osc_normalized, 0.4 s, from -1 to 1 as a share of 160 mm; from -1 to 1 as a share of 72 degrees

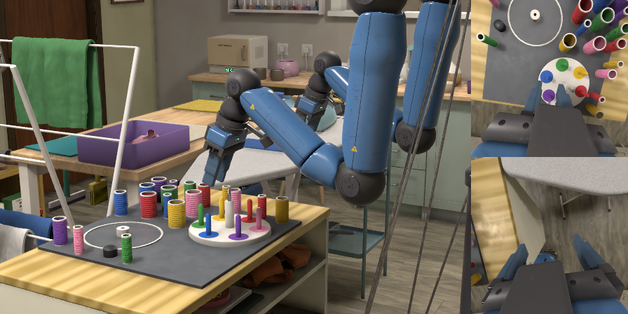R 474 -312 143, 35 -1 -94, -1 -100 0, 94. L 452 190 158, 34 0 -94, -1 -100 0, 31. Base. Camera -383 1543 604, 48 -84 -24, -87 -50 -1

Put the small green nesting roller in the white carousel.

[0.000, 0.000, 0.000, 0.000, 0.000, 0.000, -1.00, 0.161, 0.333, -0.104, 0.000, 0.000, 0.000, 0.35, 0.004, 0.001, 0.000]
